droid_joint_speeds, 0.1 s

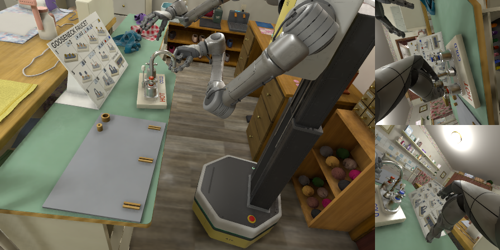R joints 58 66 -87 87 21 31 52, 698 -210 1031, 27 55 -79, 35 70 62, 104, tips 9 -10 133, 25 112 135, 6 113 135, -11 113 131. L joints 30 -2 -68 95 -45 -114 12, 512 2 976, 31 83 -47, -94 35 0, 9, tips 16 -33 134, 17 -67 135, 7 -49 68, -11 -46 60. Torso joints 816. Base. Camera 273 934 1479, 11 -75 -66, -96 -25 12

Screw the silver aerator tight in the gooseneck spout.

[0.00, 0.00, 0.00, 0.00, 0.00, 0.00, 0.00, 0.00, 0.000, 0.000, 0.000, 0.000, 0.000, 0.000, 0.000, 0.000, 0.000, 0.000, 0.000, 0.000, 0.00, 0.00, 0.00, 0.00, 0.00, 0.00, 0.00, 1.00, 0.000, 0.000, 0.000, -0.006, -0.013, 0.005, 0.000, 0.000, 0.000, 0.000, 0.000, 0.000, 0.000, 0.000, 0.000, 0.00]
